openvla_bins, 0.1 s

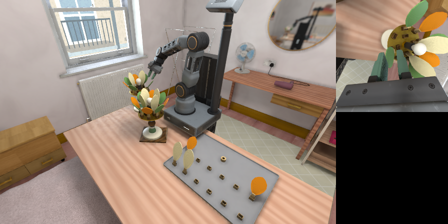R -129 -269 1249, -47 79 38, -86 -51 0, 22. Base. Camera 1573, -1 -84 -54

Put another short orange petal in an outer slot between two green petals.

120 132 112 123 134 118 60 128 128 128
